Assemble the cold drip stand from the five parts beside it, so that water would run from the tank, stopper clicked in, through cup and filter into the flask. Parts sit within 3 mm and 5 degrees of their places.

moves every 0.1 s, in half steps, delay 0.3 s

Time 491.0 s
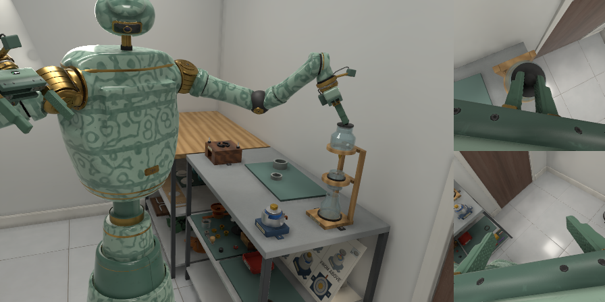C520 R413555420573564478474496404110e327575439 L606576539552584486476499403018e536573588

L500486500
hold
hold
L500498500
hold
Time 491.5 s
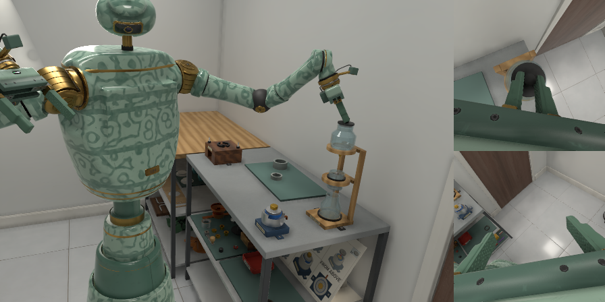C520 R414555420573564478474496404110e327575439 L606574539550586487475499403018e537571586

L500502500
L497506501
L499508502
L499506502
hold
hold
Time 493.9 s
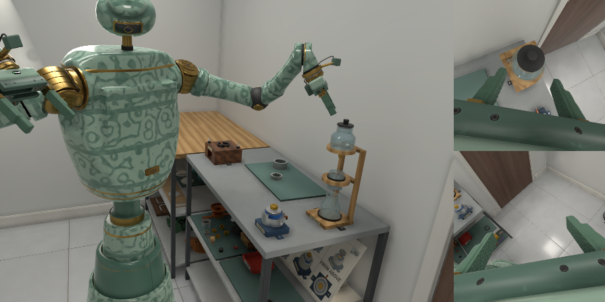C520 R414555420573564478474496404110e327575439 L592568543557581485475500403070e535571596

L457498511498502495500
L474498508499500497500
L488500503
hold
hold
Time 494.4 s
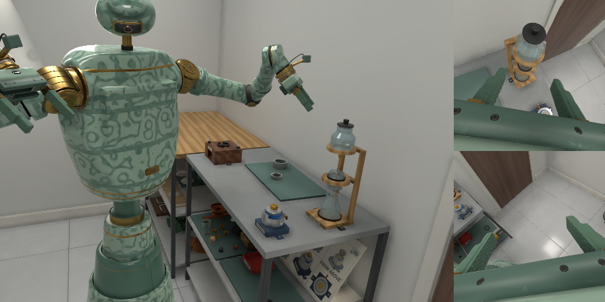C520 R414555420573564478474496404110e327575439 L576566547566573482473500404070e529571613

hold
hold
hold
hold
hold
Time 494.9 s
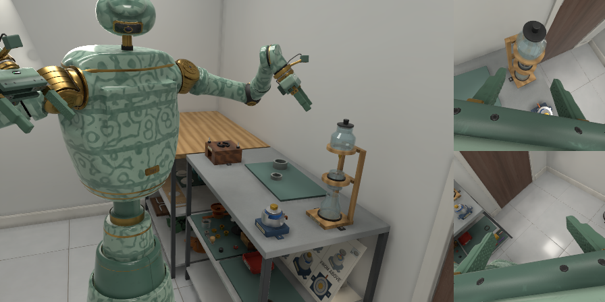C520 R414555420573564478474496404110e327575439 L575566548566573482474500404070e529571614

hold
hold
hold
hold
hold
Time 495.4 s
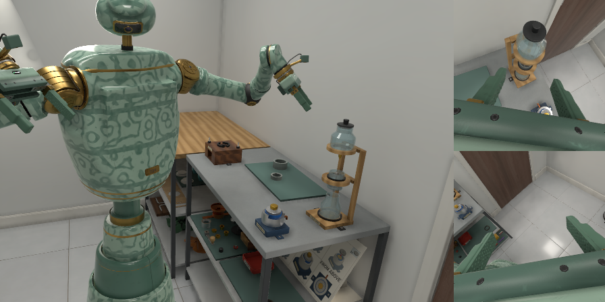C520 R414555420573564478474496404110e327575439 L575566548566573482474500404070e529571614

done
